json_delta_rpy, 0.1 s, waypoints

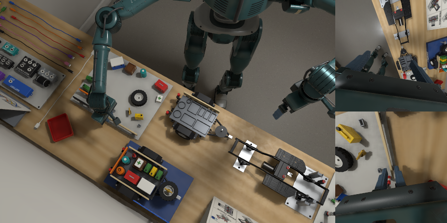R 520 -474 916, -1 0 -100, 92 -39 -1, 20. L 516 187 1269, 0 0 -100, 57 -82 0, 110. Base. Camera 880 -163 2172, -32 -4 -95, -13 99 0

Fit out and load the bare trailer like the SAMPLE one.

{"right": {"position": {"x": 0.2, "y": -0.2, "z": -20.2}, "rotation": {"roll": 0.0, "pitch": -0.4, "yaw": -0.4}}, "left": {"position": {"x": 0.2, "y": -0.1, "z": -0.1}}, "base": {"forward": 0.2, "left": -1.0, "turn_left": 0.0}}
